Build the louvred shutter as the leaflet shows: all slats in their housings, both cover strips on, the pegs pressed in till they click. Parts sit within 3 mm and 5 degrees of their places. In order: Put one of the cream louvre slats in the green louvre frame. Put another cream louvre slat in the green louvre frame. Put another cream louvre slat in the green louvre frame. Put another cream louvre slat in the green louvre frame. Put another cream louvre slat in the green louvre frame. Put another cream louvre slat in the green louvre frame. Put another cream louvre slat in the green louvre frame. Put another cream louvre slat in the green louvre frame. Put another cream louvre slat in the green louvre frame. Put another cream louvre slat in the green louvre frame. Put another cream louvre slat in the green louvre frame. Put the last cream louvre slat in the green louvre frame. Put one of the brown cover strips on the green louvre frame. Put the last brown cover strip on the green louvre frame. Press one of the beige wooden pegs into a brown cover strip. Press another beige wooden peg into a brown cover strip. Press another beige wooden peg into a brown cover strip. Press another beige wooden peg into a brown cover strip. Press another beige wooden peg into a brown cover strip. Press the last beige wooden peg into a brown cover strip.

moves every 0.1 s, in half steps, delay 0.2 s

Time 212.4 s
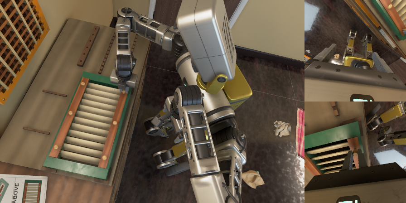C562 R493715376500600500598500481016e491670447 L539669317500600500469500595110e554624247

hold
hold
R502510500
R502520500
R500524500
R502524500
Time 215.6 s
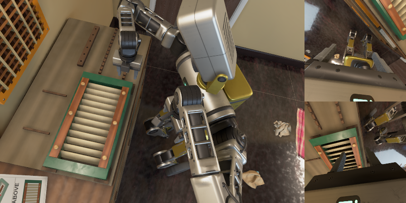C562 R496688380500600500598500481060e493654450 L539669317500600500469500595110e554623247

hold
hold
hold
hold
hold
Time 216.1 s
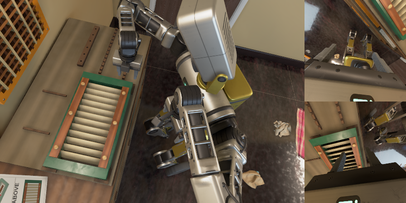C562 R496688380500600500598500481060e493654450 L539669317500600500469500595110e554623247

hold
hold
hold
hold
hold
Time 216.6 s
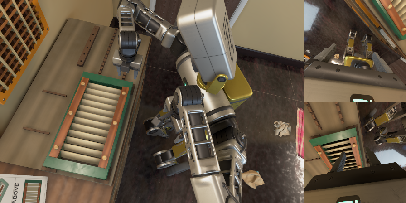C562 R496688380500600500598500481060e493654450 L539669317500600500469500595110e554623247

done
